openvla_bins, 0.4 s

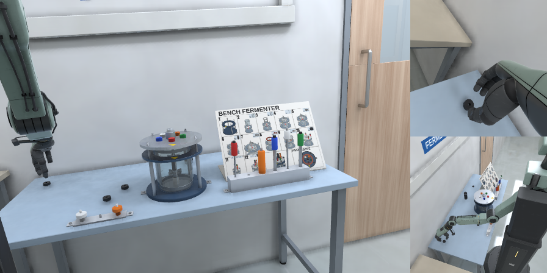R -703 156 1155, 9 97 25, -66 -13 74, 41, tips 19 26 149, 30 86 150, 8 86 150, -13 48 79. Base. Camera 439, -8 -97 -24

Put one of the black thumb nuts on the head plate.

130 144 133 128 128 128 89 128 128 128 128 128 128 128 128 128 128 128 128 128 128 128
